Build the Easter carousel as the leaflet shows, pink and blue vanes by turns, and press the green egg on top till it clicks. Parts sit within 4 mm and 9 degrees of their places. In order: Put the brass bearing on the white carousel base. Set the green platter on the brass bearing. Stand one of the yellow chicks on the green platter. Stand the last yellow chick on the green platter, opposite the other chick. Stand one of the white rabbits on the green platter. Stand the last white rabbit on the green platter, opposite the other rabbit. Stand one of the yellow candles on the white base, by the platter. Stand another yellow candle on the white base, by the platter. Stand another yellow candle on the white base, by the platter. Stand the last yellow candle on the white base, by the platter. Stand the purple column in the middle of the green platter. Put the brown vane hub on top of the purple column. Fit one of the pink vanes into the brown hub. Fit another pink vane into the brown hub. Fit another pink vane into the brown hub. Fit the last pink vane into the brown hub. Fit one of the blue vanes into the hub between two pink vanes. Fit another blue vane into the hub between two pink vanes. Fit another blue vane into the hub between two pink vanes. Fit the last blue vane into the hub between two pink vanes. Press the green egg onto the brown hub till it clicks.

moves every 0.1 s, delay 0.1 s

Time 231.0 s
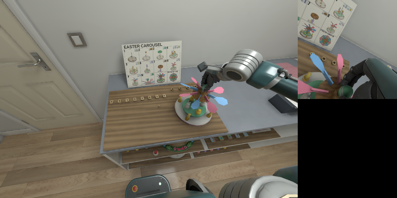C552 R569599346500600501515499599018t514530624i524561625m506566625r490543556l478542550e622554260

R499499499
hold
hold
hold
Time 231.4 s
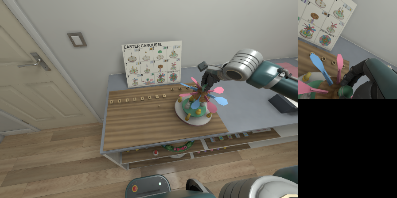C552 R569598346500600500515500599018t514530624i524561625m506566625r490543556l478542550e622554260

hold
R499498498
R499497498
hold
hold
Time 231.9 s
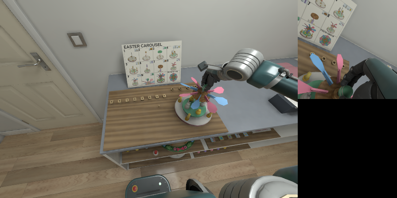C552 R569598346500600500515500599018t514530624i524561625m506566625r490543556l478542550e622554260

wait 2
Rt502513496m499494498
R498500499
R498503499
R499505498
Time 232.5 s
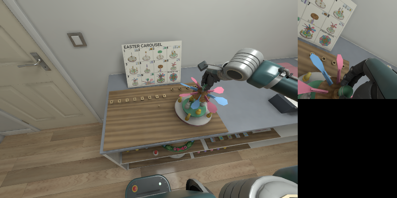C552 R569598346500600500515500599018t514531624i524561625m506566625r490543556l478542550e622554260

R499506498
R499499499
hold
hold
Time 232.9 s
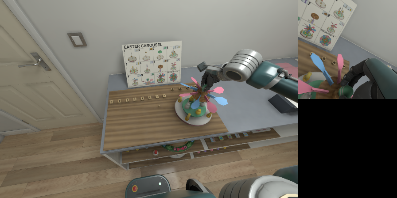C552 R569598346500600500515500599017t514531624i524561625m505566625r490543556l478542550e622554260

hold
hold
hold
R500498498
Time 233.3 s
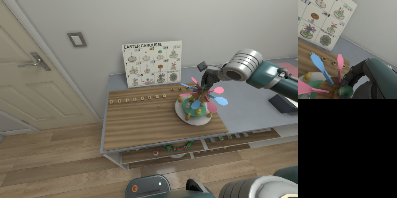C552 R569598346500600500515500599017t515531624i524561625m505566625r490543556l478542550e622554260

R501496498t501511497m500493497
hold
R500498499
hold
